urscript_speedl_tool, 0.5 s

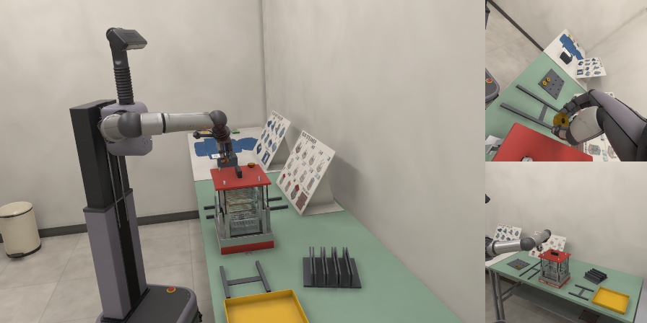R -100 446 1497, 2 100 0, 15 -1 99, 20, tips 12 23 104, 17 55 105, 3 56 105, -11 49 102. Base. Camera 1503, -2 29 96, 100 6 0

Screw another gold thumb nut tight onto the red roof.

speedl(in_tool([0.019, -0.076, -0.025, -0.01, -0.01, -0.38]), a=5)
rq_move(239)
set_thumb([0.000, 0.000, 0.000])
set_index([0.000, 0.000, 0.000])
set_middle([0.000, 0.000, 0.000])
set_ring([0.000, 0.000, 0.000])
set_base([0.000, 0.000, 0.000])
